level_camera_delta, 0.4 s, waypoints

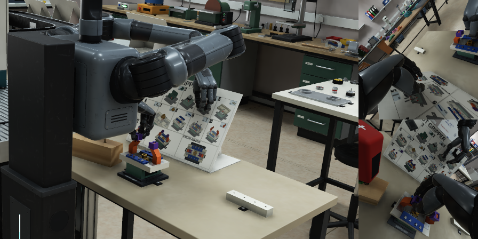R -90 595 1731, -2 100 -1, 66 2 75, 18, tips 16 28 124, 25 63 124, 6 62 124, -14 43 56. L 121 526 1897, 0 100 0, -44 0 90, 19, tips 17 -29 123, 25 -64 125, 6 -64 125, -13 -41 67. Base. Camera 734, 2 29 96, 100 -8 0

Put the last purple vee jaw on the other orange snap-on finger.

R500507500499499499486t501510498i500496499m500495498r500499500 L500500500500499500501t500500500i500499500m500500500r500500500 B500500500
